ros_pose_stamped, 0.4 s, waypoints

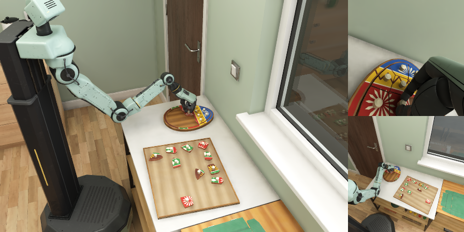R 649 343 792, 0 0 -100, 100 -3 0, 2, tips 20 41 149, 22 71 150, 8 54 76, -13 51 67. Base. Camera 762 -1345 2025, -10 79 -60, 99 11 -2
pose: {position: {x: 0.6485, y: 0.3427, z: 0.7920}, orientation: {x: 0.719, y: 0.695, z: 0.000, w: 0.001}}
gripper: {position: 0.0020}
thumb: {thumb_x: 0.0203, thumb_y: 0.0411, thumb_z: 0.1486}
index: {index_x: 0.0218, index_y: 0.0706, index_z: 0.1501}
middle: {middle_x: 0.0078, middle_y: 0.0539, middle_z: 0.0759}
ring: {ring_x: -0.0133, ring_y: 0.0514, ring_z: 0.0673}
base: {forward: 0.0000, left: 0.0000, turn_left: 0.000}

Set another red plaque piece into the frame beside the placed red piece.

pose: {position: {x: 0.6485, y: 0.3425, z: 0.7919}, orientation: {x: 0.719, y: 0.695, z: 0.000, w: 0.001}}
gripper: {position: 0.0045}
thumb: {thumb_x: 0.0202, thumb_y: 0.0391, thumb_z: 0.1488}
index: {index_x: 0.0219, index_y: 0.0716, index_z: 0.1502}
middle: {middle_x: 0.0078, middle_y: 0.0538, middle_z: 0.0762}
ring: {ring_x: -0.0133, ring_y: 0.0505, ring_z: 0.0678}
